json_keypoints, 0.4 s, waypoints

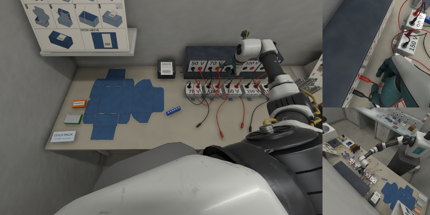R 478 -564 136, 51 35 -79, -27 -81 -53, 9, tips 17 30 107, 18 64 108, 6 44 73, -10 41 64, -22 39 59. Base. Head -20 60. Camera 55 -29 714, 46 -17 -87, -34 -94 0
{"arm": {"points": [416.9, -605.2, 230.7, 481.7, -552.0, 143.6, 474.0, -575.1, 128.5], "thumb": [17.2, 30.2, 106.6], "index": [17.6, 63.6, 108.2], "middle": [6.3, 44.0, 73.3], "ring": [-10.2, 41.3, 64.1], "little": [-21.6, 39.3, 59.3]}, "base": [0.0, 0.0, 0.000], "head": [-0.350, 1.051]}

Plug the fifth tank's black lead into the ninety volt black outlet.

{"arm": {"points": [421.3, -537.9, 356.4, 475.2, -452.2, 285.1, 469.6, -500.8, 248.6], "thumb": [14.6, 7.4, 118.6], "index": [15.1, 86.1, 119.3], "middle": [6.3, 44.1, 73.6], "ring": [-10.2, 40.3, 65.7], "little": [-21.4, 39.3, 59.6]}, "base": [0.1, 0.0, 0.000]}
